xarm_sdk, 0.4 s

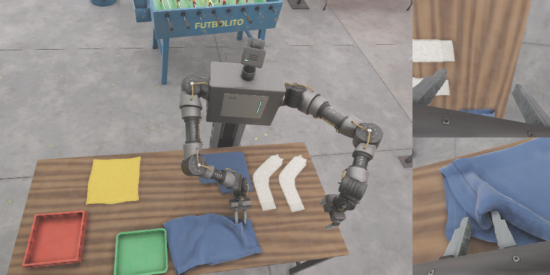R 565 43 835, 74 11 -67, 15 -99 0, 34. L 584 409 1050, 0 0 -100, 100 1 0, 108. Base. Camera 1009 -239 2239, -57 5 -82, -2 100 8
right.set_servo_cartesian([564.7, 43.1, 835.0, 179.8, -48.3, 8.9])
right.set_gripper_position(264)
left.set_servo_cartesian([583.9, 409.0, 1050.3, -179.8, 0.0, 90.7])
left.set_gripper_position(832)
base.move(0.0, 0.0, 0.0)

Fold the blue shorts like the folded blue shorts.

right.set_servo_cartesian([569.6, 44.3, 831.8, 180.0, -48.2, 8.9])
left.set_servo_cartesian([583.8, 409.1, 1050.2, -179.8, 0.0, 90.7])
base.move(-0.1, 0.0, 0.0)
